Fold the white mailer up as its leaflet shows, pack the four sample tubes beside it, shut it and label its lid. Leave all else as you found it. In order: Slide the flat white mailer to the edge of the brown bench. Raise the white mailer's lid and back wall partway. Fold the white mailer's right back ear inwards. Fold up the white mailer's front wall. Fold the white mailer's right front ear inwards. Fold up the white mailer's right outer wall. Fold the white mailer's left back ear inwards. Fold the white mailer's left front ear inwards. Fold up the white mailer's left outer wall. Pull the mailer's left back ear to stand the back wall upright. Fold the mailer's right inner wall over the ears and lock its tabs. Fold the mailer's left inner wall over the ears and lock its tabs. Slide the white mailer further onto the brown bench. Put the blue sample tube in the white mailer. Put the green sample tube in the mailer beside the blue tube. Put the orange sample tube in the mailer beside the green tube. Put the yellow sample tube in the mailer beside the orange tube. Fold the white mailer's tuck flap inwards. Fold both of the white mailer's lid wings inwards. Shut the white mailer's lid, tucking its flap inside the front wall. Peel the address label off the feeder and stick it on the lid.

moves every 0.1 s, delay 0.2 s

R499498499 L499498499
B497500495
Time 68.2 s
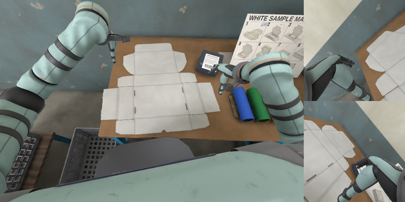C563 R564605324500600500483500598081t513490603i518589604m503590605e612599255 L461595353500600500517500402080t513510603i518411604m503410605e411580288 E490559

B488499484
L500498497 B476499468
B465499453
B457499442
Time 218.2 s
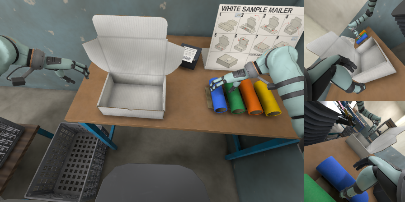C558 R576619335491600501401491509065t513501605i518578606m503578606e610591264 L429594333520598507407521469044t513489604i518432605m503432605e372569259 E502550

R500503499t500504500i500498500m500499500
R500501499t500509499i500494500m500497499
Rt501514499i500489500m500495499
hold
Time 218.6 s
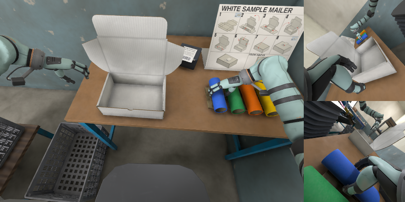C558 R576624335491600501401491509049t513509605i518571605m503571606e609592264 L429593333520598507407521469044t513489604i518432605m503432605e372569259 E502550

R500498499t501513498i500490499m500494499
R500497499t501513498m500494499
R500496499
Rt501514498
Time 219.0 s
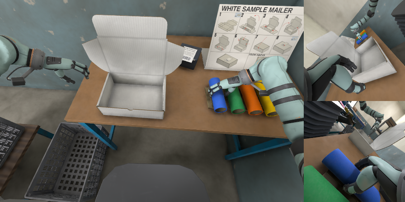C558 R576624335491600501401491509046t513510604i518569605m503569605e609592264 L429593333520598507407521469044t513489604i518432605m503432605e372569259 E502550

hold
hold
R499478499
R495460498
R478466496e502491507
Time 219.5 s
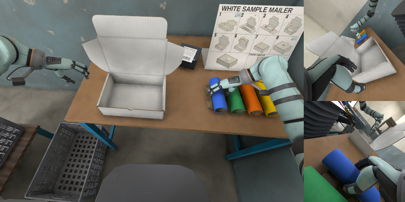C558 R576620335491600501401491509046t513510604i518569605m503569605e610590264 L429593333520598507407521469044t513489604i518432605m503432605e372569258 E502550

R461480494e492503508
R453487493500500501500
R451488493
R452487494
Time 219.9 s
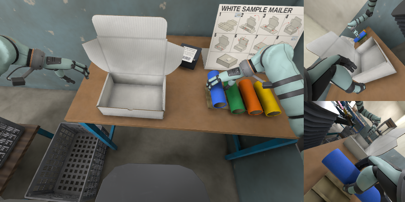C558 R564611333492600501401492509046t513510604i518569605m503569605e609589267 L429593333520598507407521469044t513489604i518432605m503432605e372569259 E502550

R452487493500500502500
R452488493e479506516
R452489494e476506517
R452493497500499503500e473506517
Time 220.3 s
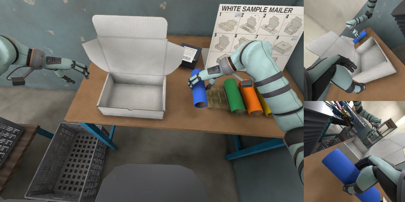C558 R543606331491600501401490509046t513510604i518569605m503569605e602591273 L429593333520598507407521469044t513489604i518432605m503432605e372569258 E502550

R452496501500499505500e470508515
R452498503501500505500e467509514
R452499502501501505500e466509512
R452500502501500505500e465508511
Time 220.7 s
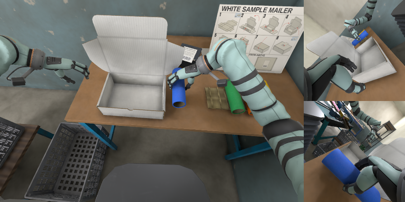C558 R518604331485599501401485508046t513510604i518569605m503569605e590594280 L429594333520598507407521469044t513489604i518432605m503432605e372569259 E502550

R452499503501500505500e463507510
R452500503501500505500
R452499503501500505500
R452499503501500505500
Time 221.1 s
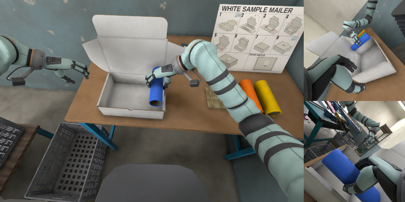C558 R499604332480598501402479508046t513510604i518569605m503569605e574596285 L429593333520598507407521469044t513489604i518432605m503432605e372569258 E502550

R452499503501501505500
R452500502501501505500e474489510
R454503502501500505500e482481515
R463515503501500504500e486484512
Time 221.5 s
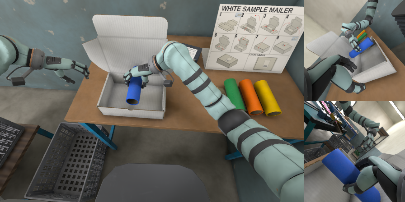C558 R477604333473596502404473508046t513510604i518569605m503569605e560594289 L429593333520598507407521469044t513489604i518432605m503432605e372569258 E502550

R474528503e486494504
R487533503t500514499m501495500e488504497
R496532502
R500528501
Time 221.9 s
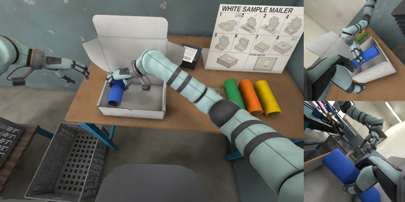C558 R461614335469595502405469508046t513510604i518569605m503569605e554590291 L429594333520598507407521469044t513489604i518432605m503432605e372569258 E502550

R502523502
R502513501
hold
hold
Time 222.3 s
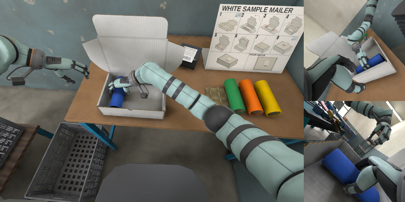C558 R461625336469595502405469508046t513510605i518569605m504569606e552594288 L429593333520598507407521469044t513489604i518432605m503432605e372569258 E502550

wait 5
R502498499t500507500i500495500m500497500
R503497499t500499500i500499500m500499500
R504497499i500501500m500501500
R504494499t500499500i500502500m500502500
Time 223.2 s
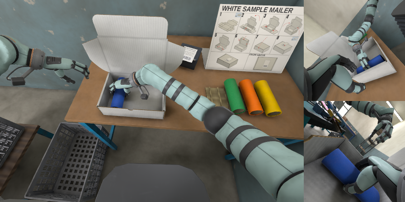C558 R461625336469595503405469508048t512509605i518569605m504569606e553594288 L429593333520598507407521469044t513489604i518432605m503432605e372569258 E502550

R504476498t500499500i500503500m500503500
R508460498500500499500t500498500i500503500m500503500
R523466497500500496500t500492500i500508500m500508500
R539479496499500492500t500491500i500509500m500509500
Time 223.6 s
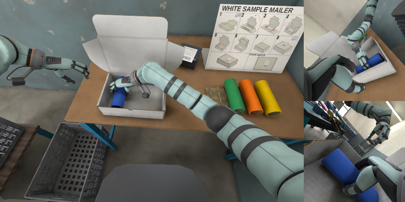C558 R463618336469595503405469508052t512507605i518571605m504572606e556591291 L429593333520598507407521469044t513489604i518432605m503432605e372569258 E502550

R547487495499500490500
R549489495499500490500
R549489495498500490500
R549490495498499491500
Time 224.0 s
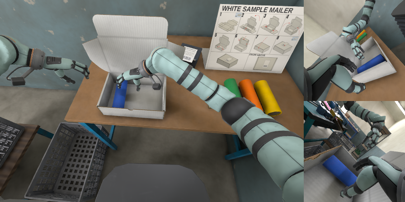C558 R482609334482598502402482509070t512498605i518580605m504581606e571586293 L429593333520598507407521469044t513489604i518432605m503432605e372569258 E502550

R550494496499499494500
R552498497
R553500498
R552500498e533501481
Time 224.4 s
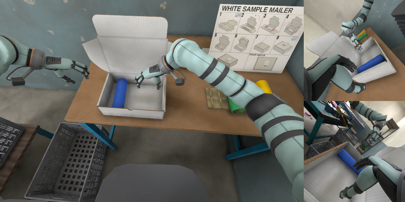C558 R501606333491600501401491509070t512498605i518580605m504581606e588582290 L429593333520598507407521469044t513489604i518432605m503432605e372569258 E502550

R552500497
R551501497
R552502499
R552503500
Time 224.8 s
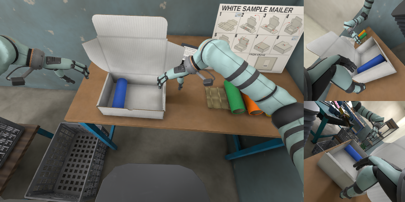C558 R526607332491600501401491508070t512498605i518580605m504581606e603581281 L429593333520598507407521469044t513489604i518432605m503432605e372569258 E502550

R551503500
R551503500
R550503500
R550504500
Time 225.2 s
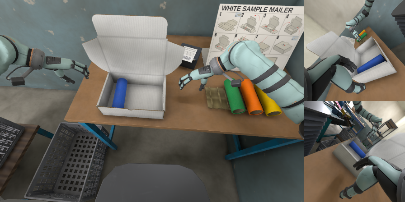C558 R546608332491600501401491508070t512498605i518580605m504581606e613578271 L429593333520598507407521469044t513489604i518432605m503432605e372569258 E502550

R550503500
R550503500
R550503500
R550503500
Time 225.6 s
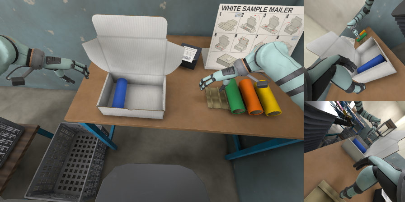C558 R568610333491600501401491508070t512498605i518580605m504581606e620575264 L429593333520598507407521469044t513489604i518432605m503432605e372569258 E502550

R550503500
R546503500
R528501500
hold
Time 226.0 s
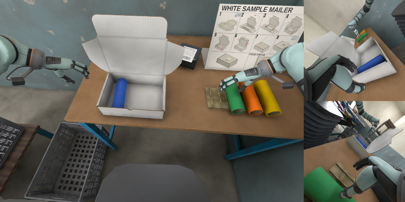C558 R592612333491600501401490508070t512498605i518580605m504581606e622572261 L429593333520598507407521469044t513489604i518432605m503432605e372569259 E502550

hold
hold
hold
hold
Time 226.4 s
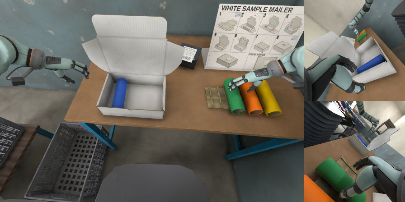C558 R595612333491600501401491508070t512498605i518580605m504581606e623571261 L429593333520598507407521469044t513489604i518432605m503432605e372569258 E502550

R499499499
hold
R499499499
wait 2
R500510499t500501500i499498500m500498500
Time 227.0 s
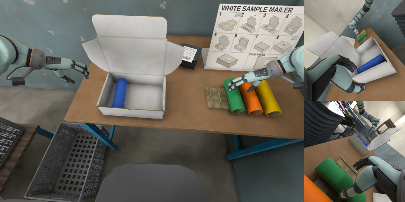C558 R594613333491600501401491508070t512498605i518580605m504581606e623572261 L429593333520598507407521469044t513489604i518432605m503432605e372569258 E502550

R500521499t500507500i499492500m500493500
R500521499t500510500i500488500m500489500
R500517499t500510500i500489500m500489500
R500513499t500509500i500496500m500495500
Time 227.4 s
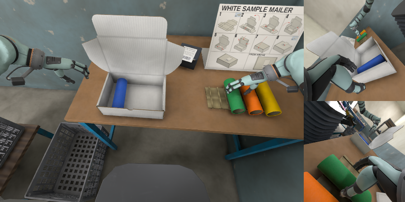C558 R594621333491600501401491508055t512505605i518571606m504573606e621575262 L429593333520598507407521469044t513489604i518432605m503432605e372569258 E502550

R500507499t500502500i500497500m500495500
R500503499m500499499
R500502499t501505500i500493500m500497499
Rt501512499i500490499m500496499
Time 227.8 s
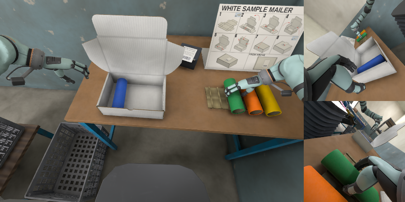C558 R595624333491600501401491508049t512507605i518569606m504569606e620577262 L429593333520598507407521469044t513489604i518432605m503432605e372569259 E502550

hold
Rt501513499i500490499m500495500
R500498499i499490498m500494499
hold
R500497499t500513499
Ri500490499
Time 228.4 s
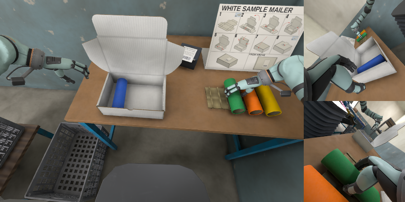C558 R594624333491600501401491508046t513509605i518567605m504568605e620578262 L429593333520598507407521469044t513489604i518432605m503432605e372569259 E502550

hold
hold
R499478499
R494460499
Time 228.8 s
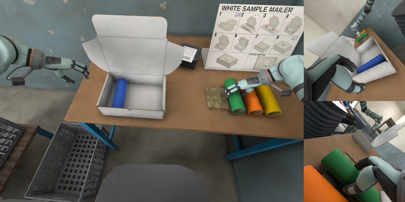C558 R594624333491600501401491508046t512508605i518567605m504567605e620577262 L429593333520598507407521469044t513489604i518432605m503432605e372569258 E502550

R476467497
R458482496
R451490496500500501500
R449491496
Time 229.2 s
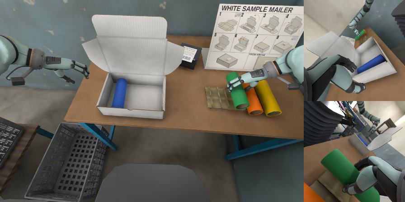C558 R584612333492600501401492508046t512508605i518567605m504567605e622573262 L429593333520598507407521469044t513489604i518432605m503432605e372569259 E502550

R449491496e489510511
R449491496
R450490496500500502500
R450490496
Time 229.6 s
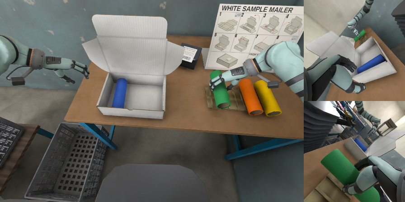C558 R565609332492600501401492508046t512508605i518567605m504567605e618576266 L429593333520598507407521469044t513489604i518432605m503432605e372569258 E502550

R450491496
R450491496
R450492497
R450494499501500502500
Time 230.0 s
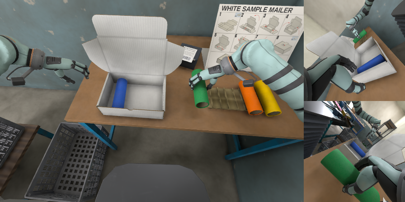C558 R543605330490600501401490508046t512508605i518567605m504567605e611578274 L429593333520598507407521469044t513489604i518432605m503432605e372569259 E502550

R450496500501500503500
R450498502
R450499503500500502500e464510520
R450499502501500503500
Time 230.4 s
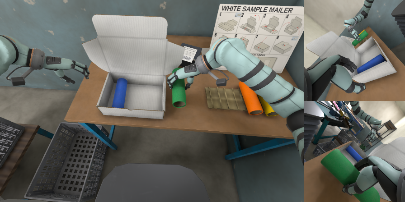C558 R520604331488599501401488508046t512508605i518567605m504567605e599580284 L429593333520598507407521469044t513489604i518432605m503432605e372569258 E502550

R450500502501501503500
R451500503501501503500
R451499503
R453501503500500502500
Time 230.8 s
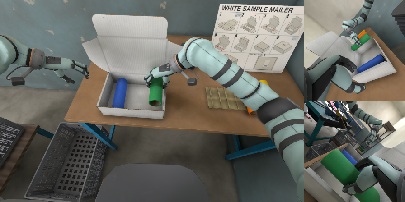C558 R498604332485599501401485509046t512508605i518567605m504567605e582583292 L429593333520598507407521469044t513489604i518432605m503432605e372569258 E502550

R463513502t502514498m500496500
R475524501501500501500
R486528501
R493528501
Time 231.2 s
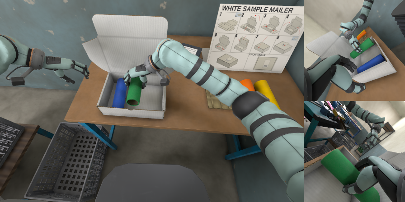C558 R479608333483599501402483508046t513508605i518567605m504567605e568585294 L429593333520598507407521469044t513489604i518432605m503432605e372569258 E502550

R497527501t500513499i500491499
R498524501
R496515501
R492506501t500512499i499492499m500497499
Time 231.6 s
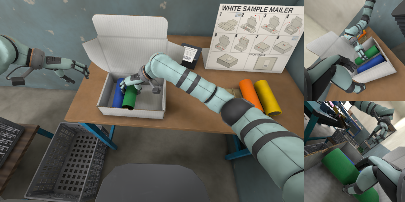C558 R475621334483599501402483508046t513508604i518567605m504567605e564590291 L429593333520598507407521469044t513489604i518432605m503432605e372569258 E502550

R490503501
R490502500t501512499
R495500500t501513499i500491499m500496500
Rt501514499
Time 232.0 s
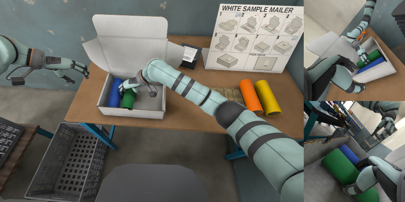C558 R471625335483599501402483508046t513508604i517567605m504568605e560590291 L429593333520598507407521469044t513489604i518432605m503432605e372569258 E502550

hold
hold
Rt501513499
hold
hold
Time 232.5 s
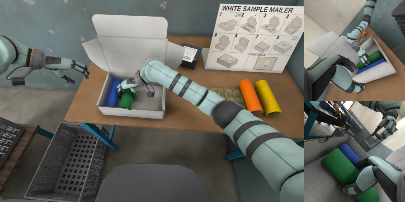C558 R470625335483599502402483508046t513508604i518567605m504567606e559590291 L429593333520598507407521469044t513489604i518432605m503432605e372569258 E502550

Rt501512499i500492499
R502498499m500497499
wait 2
Rt500509500i499494500
R502498499t500503500i500498500m500499500
R503497499t500499500i500501500m500501500
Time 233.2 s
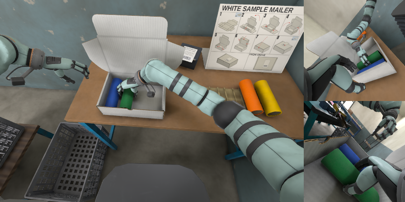C558 R471625335483599502402483509046t513508605i518567605m504568605e559590291 L429593333520598507407521469044t513489604i518432605m503432605e372569258 E502550

R504494499t500499500i500501500m500502500
R505476499t500499500i500502500m500502500
R509459498t500498500i500502500m500503500
R525463497500500498500t500495500i500507500m500506500
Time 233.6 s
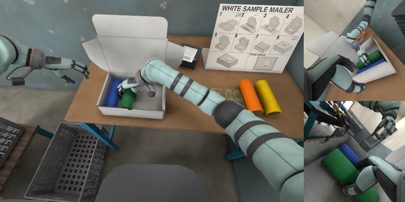C558 R472620335483599502402483508051t513506605i518569605m504569605e561589292 L429593333520598507407521469044t513489604i518432605m503432605e372569258 E502550

R542476496499500495500t500490500i500511500m500511500
R551483495499500494500t500493500i500510500e537491498
R553486495499500495500
R553491496499500497500
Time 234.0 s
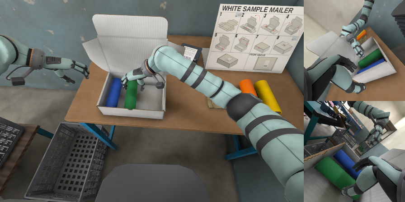C558 R488608334489599502401489509068t512498605i518579606m504579606e575583294 L429593333520598507407521469044t513489604i518432605m503432605e372569258 E502550

R554497497
R555500497
R555500497
R556501497
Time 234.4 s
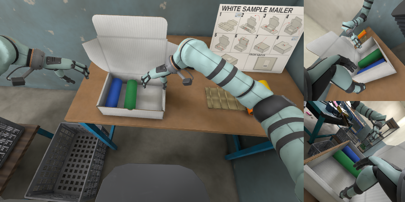C558 R508606333491600501401491509071t512498605i518581606m504581605e593581288 L429593333520598507407521469044t513489604i518432605m503432605e372569258 E502550

R556501498e530498477
R555501498
R554503498
R554504499
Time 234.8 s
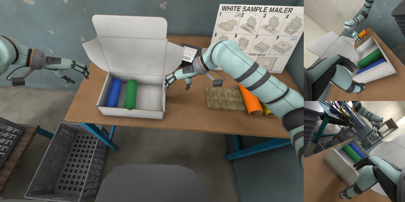C558 R531607332491600501401491509071t512498605i518581606m504581605e607580277 L429594333520598507407521469044t513489604i518432605m503432605e372569258 E502550

R555503499
R554503499
R554503499
R554503499
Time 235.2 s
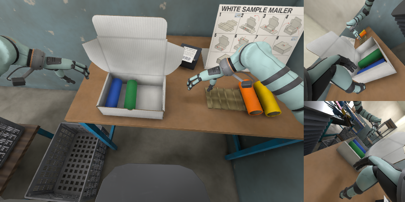C558 R558609332491600501401491509071t512498605i518581606m504581605e617577268 L429594333520598507407521469044t513489604i518432605m503432605e372569259 E502550

R554502499
R553502499
R553503499
R553503499
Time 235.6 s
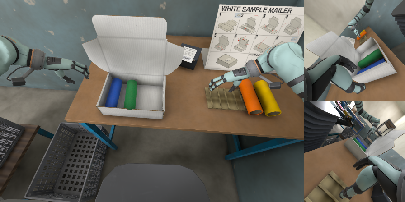C558 R579610332491600501401491509071t512498605i518581606m504581605e622573261 L429594333520598507407521469044t513489604i518432605m503432605e372569259 E502550

R553502499
R553502498
R549502498
R529501499
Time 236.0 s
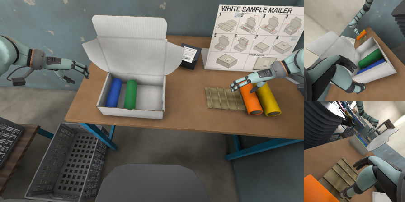C558 R606612332490600501401490509071t512498605i518581606m504581605e624570260 L429594333520598507407521469044t513489604i518432605m503432605e372569259 E502550

R509500499
hold
hold
hold
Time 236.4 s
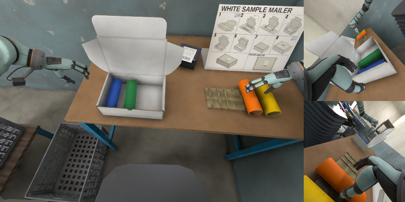C558 R613613331491600501401491509071t512498605i518581606m504581605e623569262 L429594333520598507407521469044t513489604i518432605m503432605e372569259 E502550

hold
R499499500
hold
hold
hold
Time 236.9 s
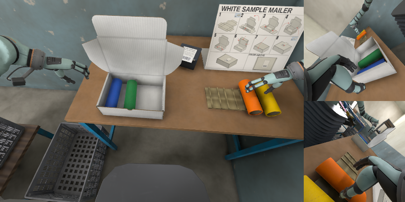C558 R613613332491600501401491509071t512498605i518581606m504581605e623569262 L429594333520598507407521469044t513489604i518432605m503432605e372569259 E502550

R499510500t500505500i500495500m500495500
R500520501t500511500i500489500m500489500
R500522500t500511500i500489500m500488500
R500518499t500510500i500491500m500493500
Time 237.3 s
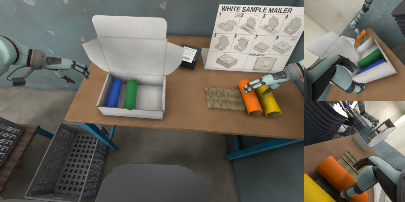C558 R613618332491600501401491509062t513502605i518576606m504576605e622571263 L429594333520598507407521469044t513489604i518432605m503432605e372569259 E502550

R500512499t500503500i500498500m500499500
R499506499t500498500m500499500
R500504499t500503500i500496500m500497500
R500502499t501509499i499493499m500495499
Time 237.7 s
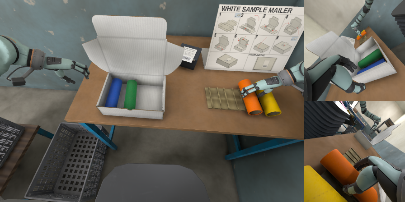C558 R613624332491600501401491509050t513508605i518570606m504571605e620574264 L429594333520598507407521469044t513489604i518432605m503432605e372569259 E502550

Rt501514499i499490499m500495499
Rm500495499
Rt501514498i500490499m500493499
R500498499
R500497499
Rm500494499
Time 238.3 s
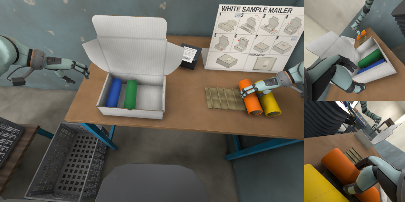C558 R613625332491600501401491509046t513510605i518568605m504569605e620575264 L429594333520598507407521469044t513489604i518432605m503432605e372569259 E502550

R500497499
hold
hold
hold
